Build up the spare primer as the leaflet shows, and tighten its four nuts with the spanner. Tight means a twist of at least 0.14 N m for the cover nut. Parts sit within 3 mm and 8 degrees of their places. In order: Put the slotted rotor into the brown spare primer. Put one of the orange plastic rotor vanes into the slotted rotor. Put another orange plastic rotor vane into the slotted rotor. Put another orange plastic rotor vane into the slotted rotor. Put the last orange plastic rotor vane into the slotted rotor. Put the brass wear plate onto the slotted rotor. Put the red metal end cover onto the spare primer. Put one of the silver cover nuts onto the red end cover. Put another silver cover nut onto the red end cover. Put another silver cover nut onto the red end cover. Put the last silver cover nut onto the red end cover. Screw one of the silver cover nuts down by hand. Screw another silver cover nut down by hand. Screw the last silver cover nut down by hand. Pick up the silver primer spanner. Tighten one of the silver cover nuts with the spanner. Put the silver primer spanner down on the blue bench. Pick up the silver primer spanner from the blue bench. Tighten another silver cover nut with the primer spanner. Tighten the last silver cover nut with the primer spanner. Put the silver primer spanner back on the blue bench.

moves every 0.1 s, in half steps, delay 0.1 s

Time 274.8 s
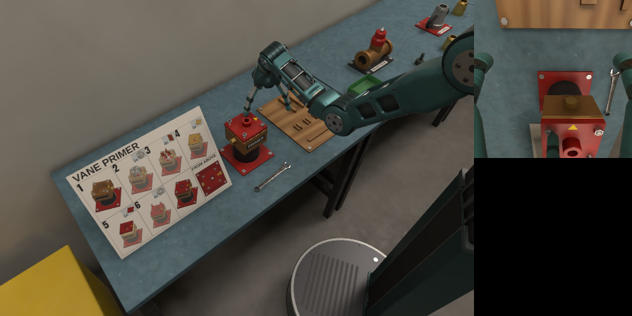C552 R519697469500600500517500401148t500416653i573542653m424544651e564648403

R495500527m503498501
R508500527m503498501
R523500523
R538500510m500500501
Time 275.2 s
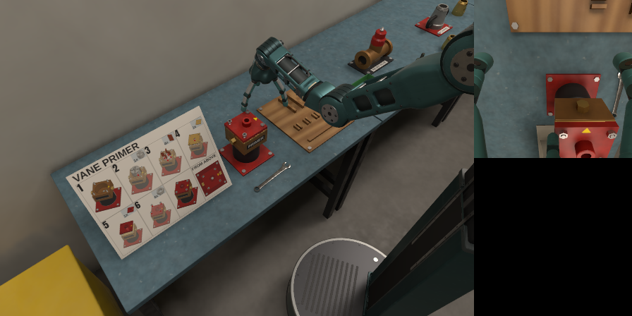C552 R519697475500600500516500401148t500416653i573542653m427542652e564645407

R543500490m499500500
R533500473
R514500463
R487500464
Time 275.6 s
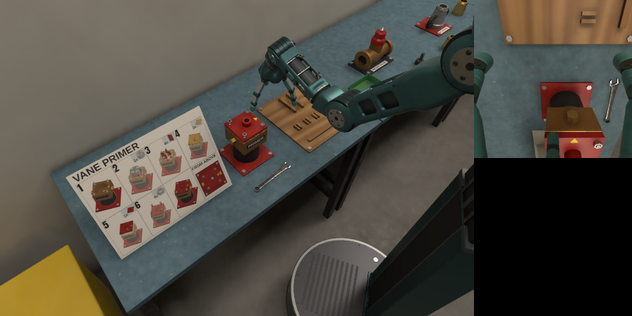C552 R527697472500600500516500401148t500416653i573542653m427542653e569650402

R469500473
R464500490
R472500504
R478500515
